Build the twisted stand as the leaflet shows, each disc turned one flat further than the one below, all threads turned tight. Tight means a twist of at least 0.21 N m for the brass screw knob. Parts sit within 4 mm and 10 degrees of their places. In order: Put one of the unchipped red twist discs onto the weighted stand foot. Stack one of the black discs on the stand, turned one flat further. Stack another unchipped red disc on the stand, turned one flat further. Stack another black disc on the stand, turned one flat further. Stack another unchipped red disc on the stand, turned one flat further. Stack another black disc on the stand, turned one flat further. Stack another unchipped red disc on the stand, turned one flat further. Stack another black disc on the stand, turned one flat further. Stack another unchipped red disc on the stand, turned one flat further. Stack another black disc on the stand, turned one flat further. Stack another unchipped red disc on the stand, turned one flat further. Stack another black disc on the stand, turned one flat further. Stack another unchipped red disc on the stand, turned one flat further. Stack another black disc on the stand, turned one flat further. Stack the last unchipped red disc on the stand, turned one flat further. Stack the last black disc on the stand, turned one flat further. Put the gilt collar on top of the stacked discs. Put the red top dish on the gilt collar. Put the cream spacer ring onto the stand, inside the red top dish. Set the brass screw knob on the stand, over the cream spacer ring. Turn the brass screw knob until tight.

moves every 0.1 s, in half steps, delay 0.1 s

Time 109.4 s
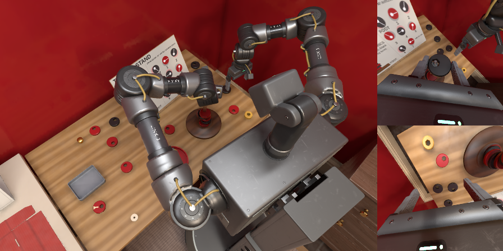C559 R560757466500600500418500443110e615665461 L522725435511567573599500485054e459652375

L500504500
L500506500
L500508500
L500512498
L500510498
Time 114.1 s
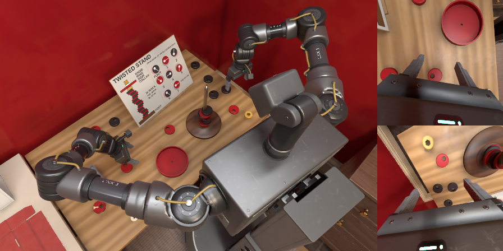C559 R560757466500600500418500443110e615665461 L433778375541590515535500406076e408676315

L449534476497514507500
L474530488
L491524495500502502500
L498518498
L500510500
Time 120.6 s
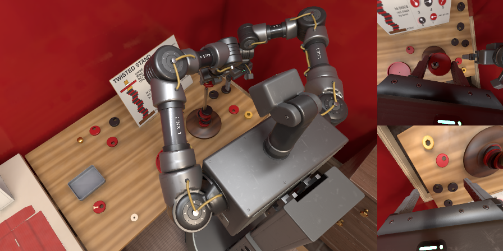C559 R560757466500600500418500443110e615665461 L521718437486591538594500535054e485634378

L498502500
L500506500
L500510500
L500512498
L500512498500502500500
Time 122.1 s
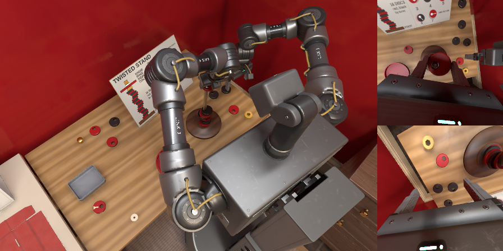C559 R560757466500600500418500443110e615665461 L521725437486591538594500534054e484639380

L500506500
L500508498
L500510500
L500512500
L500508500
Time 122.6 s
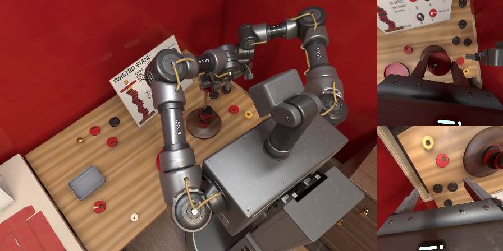C559 R560757466500600500418500443110e615665461 L521727437486591538594500534054e484640380

hold
hold
L500502500500500500509
L500512500
L500524500
L500538500504500501500
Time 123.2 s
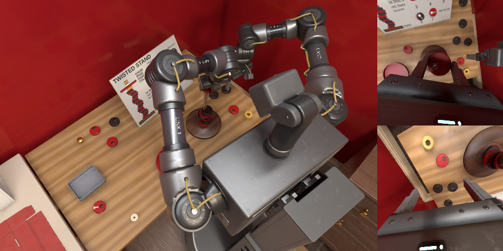C559 R560757466500600500418500443110e615665461 L521729437486591538594500534055e484642381

L500546500511500502500
L500538500517500507500
L500528500524500510500
L500530500528500511500
L500542500528500509500
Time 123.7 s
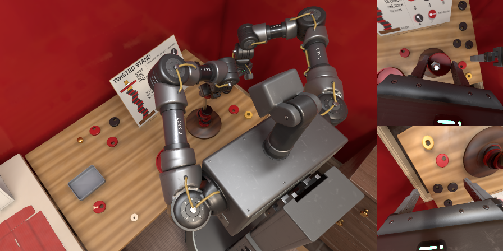C559 R560757466500600500418500443110e615665461 L521739437481584550594500534055e487649383

L500556500528502509500e517568517
L500564500526502510500e503608520
L500568498524500508500e496626515
L500568498517500505500e495612507
L502562498511500502500e498586500
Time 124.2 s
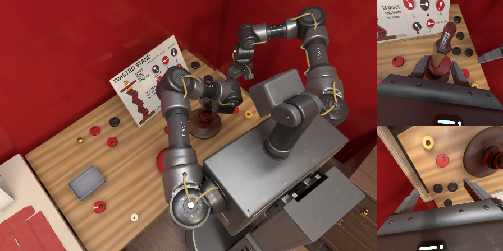C559 R560757466500600500418500443110e615665461 L521754437475569568594500534055e489673387

L500550498e498554498
L500538498500500500500e498534498
L500524498498500500521
hold
hold
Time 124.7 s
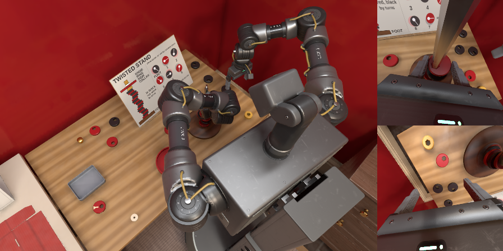C559 R560757466500600500418500443110e615665461 L521764437475567570594500534058e489682387

hold
L500500500
hold
hold
hold
L503492491
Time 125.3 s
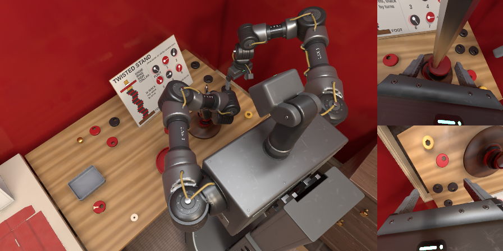C559 R560757466500600500418500443110e615665461 L521764437475567570594500534076e489682387

L507482481500502500500e498498500
L511466470500512500500e490476500
L514452461500526500500e480440499
L515438455500546500500
L514428449500562500500e379440472
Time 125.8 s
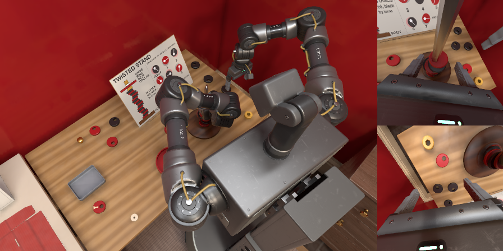C559 R560757466500600500418500443110e615665461 L524755429488567573599500516076e483672386

L503424449500568500500
L493428450500564500500
L481444459500554498500
L468466469500546498500
L448496481500544498500
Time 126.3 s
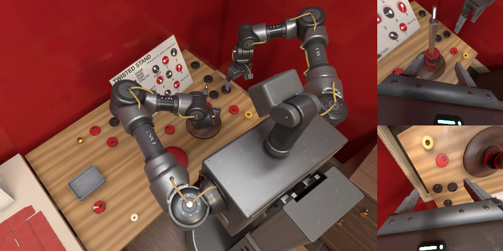C559 R560757466500600500418500443110e615665461 L521740418524568570594500467076e444668369

L431518490500546498500
L411532499502548498500
L399538505502548498500
L394530510502544498500
L393516512502538500500
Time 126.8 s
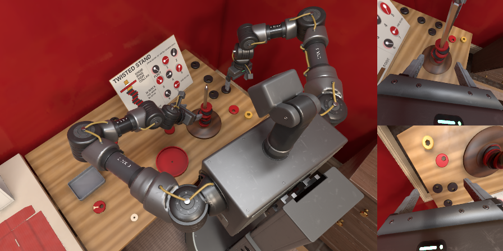C559 R559757466500600500418500443110e615665461 L500747418550567554574500433076e419681341

L389498513502532500500e471476452
L387484513500526500500
L388474511500522500500
L394472506500518500500
L411476501500512500500
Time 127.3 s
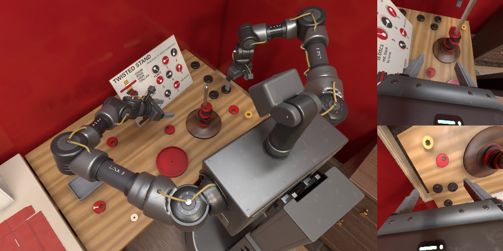C559 R560757466500600500418500443110e615665461 L471743420561567542557501417076e414674332

L431486498498508500500
L455494496
L471498495500502500500
L485500496
hold
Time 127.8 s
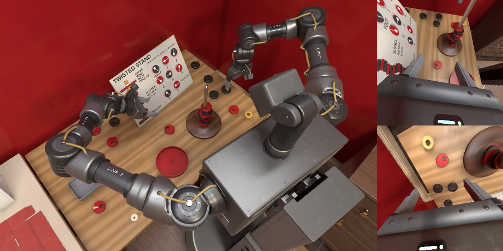C559 R560757466500600500418500443110e615665461 L460741419563567540553500415076e413672330

hold
hold
B500500498
B502500491
B506500480
B509500468
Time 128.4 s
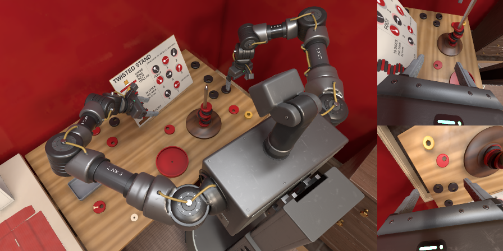C559 R562757466500600500417500445110e618665460 L461741421564567539552500415076e413672335

R503502504 B511500456
L503500504 B514499446
R504500499 L504500501 B517499438
B518499433
R502500500 L502500502 B519499427
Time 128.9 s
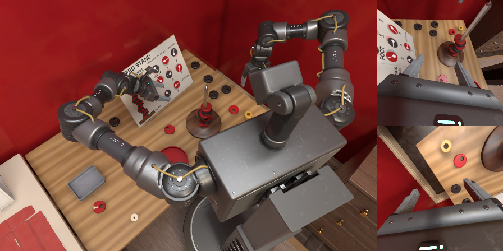C559 R587757470500600500408500461110e643665453 L479741445570567526535500406076e416672372

R502500500 B521498422
B521498420
B521498422
B521498425
B520498427
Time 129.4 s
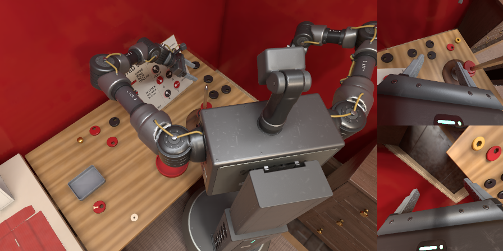C559 R626757467500600500401500489110e675665434 L516741474574567505507500400076e434672423

B517499434
B516499442
B514499451
L498500498 B511499461
R496498501 L496500499 B508499471
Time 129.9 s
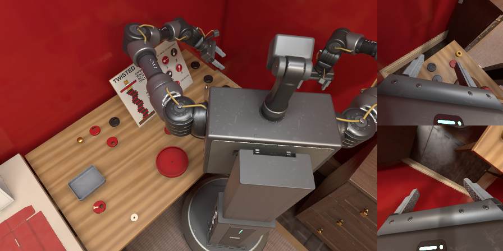C559 R654757457500600500401500512110e693665415 L548741489573567488484500401076e455672455

B504499484
R496498501 L494498499
hold
hold
hold
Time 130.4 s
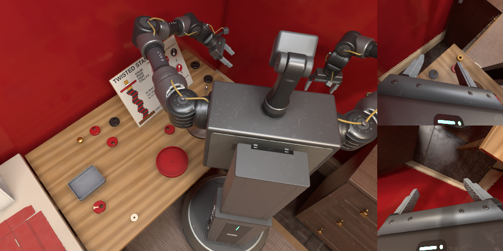C559 R658757455500600500401500516110e695665413 L554741490573567485480500402076e458672458

hold
hold
hold
L490490502 B500500500
L480484503
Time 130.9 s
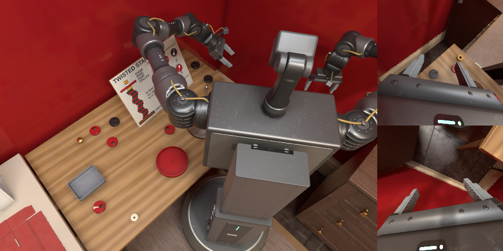C559 R658757455500600500401500516110e695665413 L554741490573567485480500402076e458671458

L476484504
L482496501
L498536498
L513580496
L524612496
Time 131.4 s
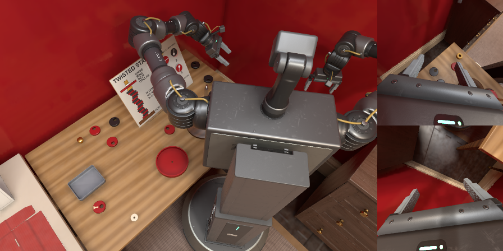C559 R658757455500600500401500516110e695665413 L550743491573567485480500402076e457675458

L522622500
L516624501
L510620500
L504606499
L502586500
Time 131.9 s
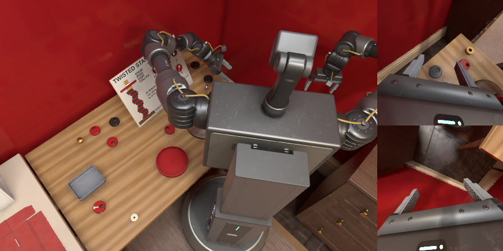C559 R658757455500600500401500516110e695665413 L555774491573567485480500402076e468694459

L500558500
L500536498
L500516500
L500504500500502500500
hold
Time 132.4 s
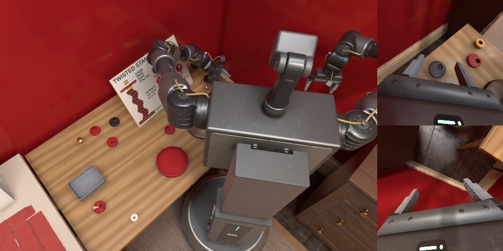C559 R658757455500600500401500516110e695665413 L555785491573567485480500402076e471700459

hold
L500508500
L500518498500502500500
L499536496500504500500
L500548498500506500500
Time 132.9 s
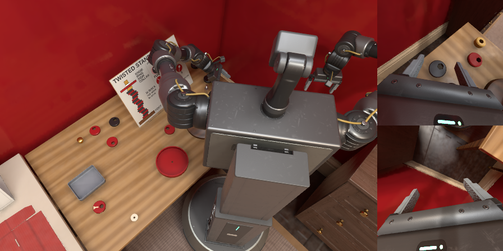C559 R658757455500600500401500516110e695665413 L555787490573567484478500402076e473702459

L500550498
L500544500
L500530500
L500518500
L500508500
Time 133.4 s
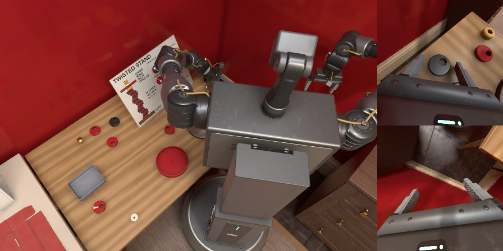C559 R658757455500600500401500516110e695665413 L555798490572567482476500403076e479709458

hold
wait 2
L500500500500500500460
L500500500500500500460
L500500500500500500460
L500500500502500500460
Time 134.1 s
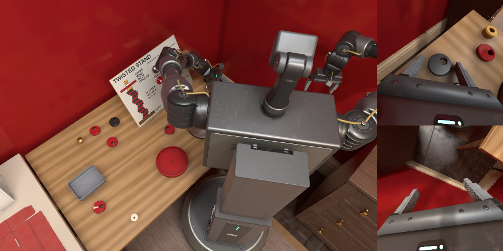C559 R658757455500600500401500516110e695665413 L555799490572567482476500403063e479709457

L500498500502500500460
L500500500500500500490
L494494501500500500490
L486486502500500500490
L472470505
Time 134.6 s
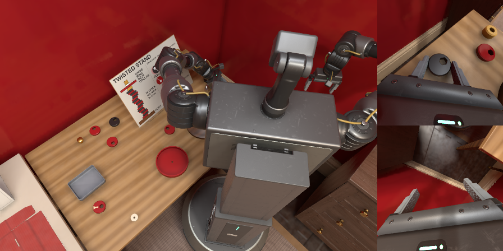C559 R658757455500600500401500516110e695665413 L554798490572567482476501403054e477708457

L460450503500502500500
L448424495498506500500
L448404481498510500500
L452390468500512500500
L456382459500514500500
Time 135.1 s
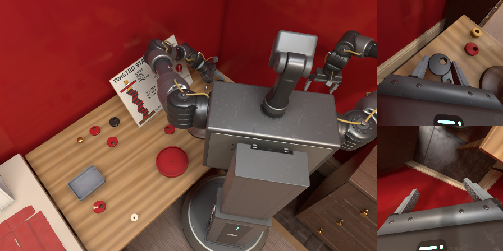C559 R658757455500600500401500516110e695665413 L543781489571567480472500404054e461692457

L461380452498516500500
L463378450498518500500
L465382447498518500500
L464382445498518500500
L463382439498520500500e452418468
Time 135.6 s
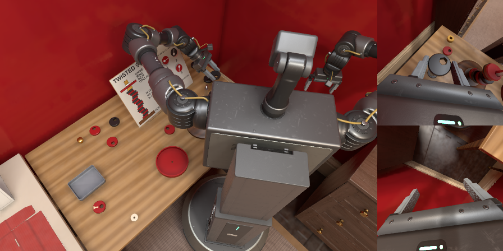C559 R658757455500600500401500516110e695665413 L533751477568567471460501408054e446670452

L462386435498520500500e455422463
L465392429498518498500e454432457
L466400423498518498500
L468410410498518500500
L472424399498516500500
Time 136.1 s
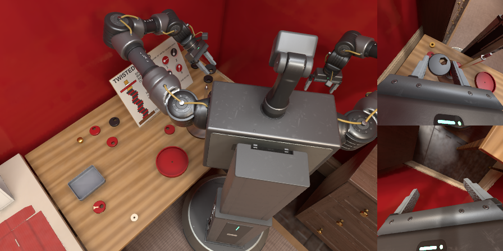C559 R658757455500600500401500516110e695665413 L524721456562567460445501416054e433654440

L480444398498514500500
L486468405498512500500
L492490428500508500500
L495508458
L497516484498502500500
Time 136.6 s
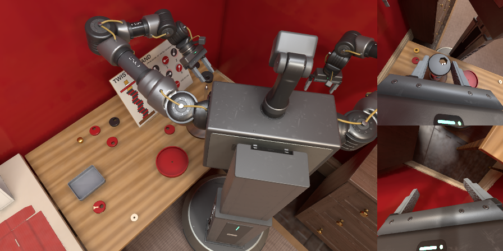C559 R658757455500600500401500516110e695665413 L520714437559567455439501421054e425653431

L499520494498502500500
L502516498
hold
hold
hold
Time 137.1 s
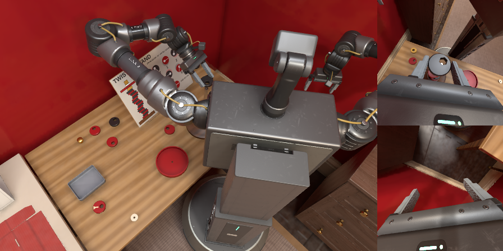C559 R658757455500600500401500516110e695665413 L520717435558567454438500422054e425655432

L498502500
L498508502
L500512502
L500512500
L500512500e500498502
L498512500
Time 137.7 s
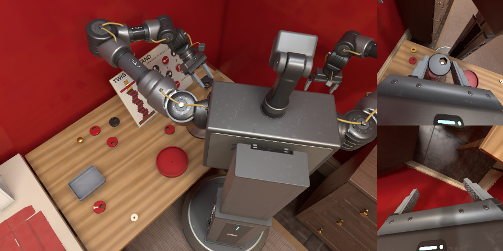C559 R658757455500600500401500516110e695665413 L520719436558567454438500422054e426655432

L498512500500502500500
L500512500
L500512500
L500512500
L500510500
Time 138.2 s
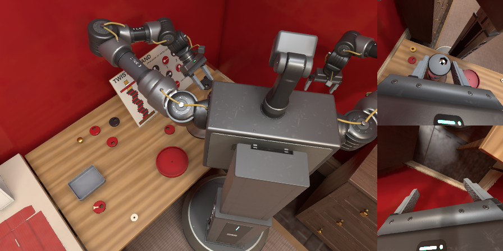C559 R658757455500600500401500516110e695665413 L520723436558567453437500422054e426656433

L500508500
L500506500
L500504500
L500504498
L500506498
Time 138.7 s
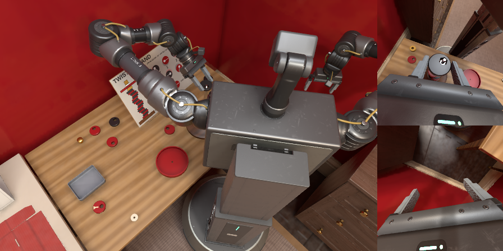C559 R658757455500600500401500516110e695665413 L520724436558567454437500422054e427657434

L500508498
L500510500
L500510500
L500508500
hold
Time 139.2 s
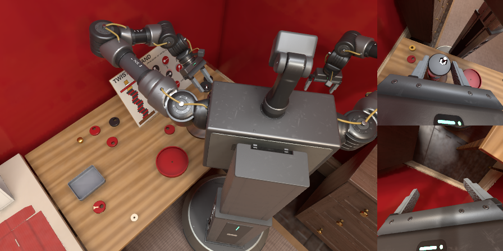C559 R658757455500600500401500516110e695665413 L520727436558567453437500422054e427658434

hold
hold
L500508500
L500522500
L500544500
L500564500
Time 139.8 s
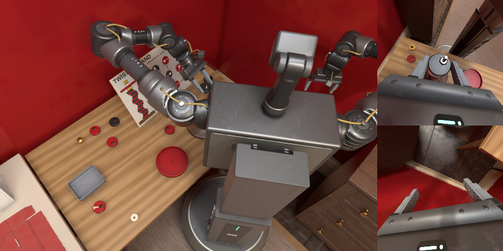C559 R658757455500600500401500516110e695665413 L520730436558567453437500422054e427660436

L500580500e518532521
L500588500
L500586500
L500576500
L500562500
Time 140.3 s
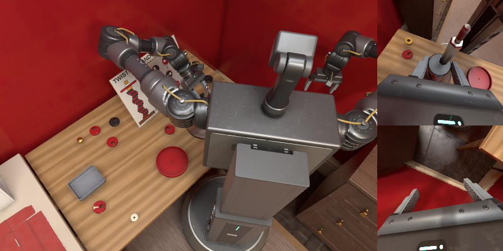C559 R658757455500600500401500516110e695665413 L520751436558567453437500422054e432671441

L500548500e505540505
L500532500
L500520500500500500522
hold
L500502500
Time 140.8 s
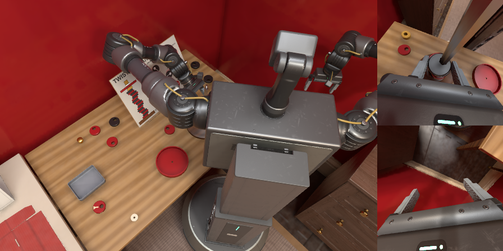C559 R658757455500600500401500516110e695665413 L520760436558567453437500422054e433677442

hold
hold
hold
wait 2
L493492505
L484482513500498500500
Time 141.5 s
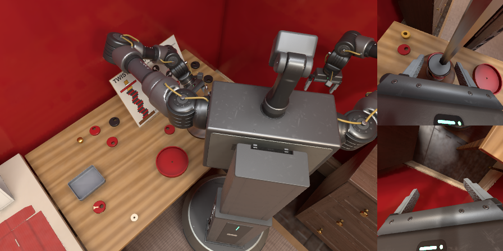C559 R658757455500600500401500516110e695665413 L520760436558567453437500422076e433676442

L468468524502488502500
L453462532503476504500
L437466535503460506500
L427480533503448506500
L419500534503436508500
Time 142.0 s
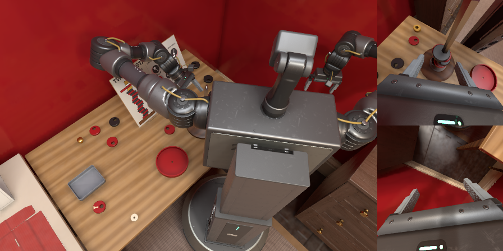C559 R658757455500600500401500516110e695665413 L507752444566570471460500408076e418673426

L415516537502430510500
L415526537502424510500
L416530533500424510500
L416528521500424510500
L416526508498422511500
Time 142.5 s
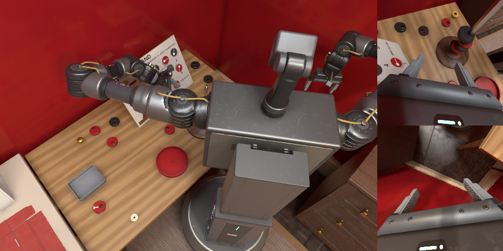C559 R658757455500600500401500516110e695665413 L485758452564576515524500403076e405677398

L418522496497422509500
L419520488495420507500
L419516479493420507500
L421514475493422507500
L422514471493422505500e497502436
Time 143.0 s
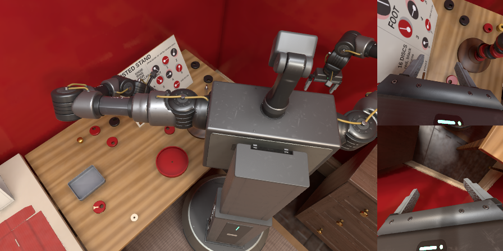C559 R658757455500600500401500516110e695665413 L464763449535581547581499441076e401677376

L423514467493422505500e499504447
L425512464492422503500
L424512462492420503500
L426512458492420501500
L425512456492422499500
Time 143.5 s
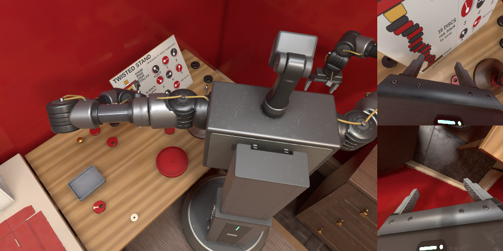C559 R658757455500600500401500516110e695665413 L445766439496585553600499508076e401676367

L425514454492422499500
L425514452492422499500
L426514450493420497500
L426516448493420497500
L423518444493420497500e502508536
